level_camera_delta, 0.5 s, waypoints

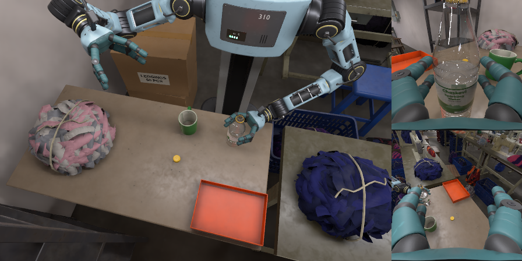R -203 465 418, 67 37 -64, -66 -10 -75, 112, tips 19 -66 131, 19 66 131, -19 66 131, -19 -66 131. L 136 809 395, -87 1 -48, -48 0 87, 77, tips 19 47 131, 19 -46 131, -19 -46 131, -19 46 131. Camera 914, -2 90 44, 100 2 0

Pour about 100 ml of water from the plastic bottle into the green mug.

R500500500500500500500 L500500500500500500483t500492500i500510500m500510500r500491500
